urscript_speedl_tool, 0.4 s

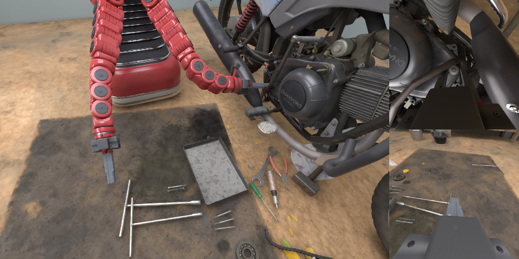R -249 590 270, 22 53 -82, -97 0 -25, 0. L 349 524 715, 97 15 21, -26 68 68, 32. Camera 794, 3 77 64, 100 -4 0

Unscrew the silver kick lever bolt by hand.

speedl(in_tool([-0.002, 0.000, -0.001, 0.00, 0.00, 0.00]), a=5) # right
rq_move(254) # right
speedl(in_tool([0.001, -0.001, -0.001, 0.01, 0.00, -0.01]), a=5) # left
rq_move(254) # left
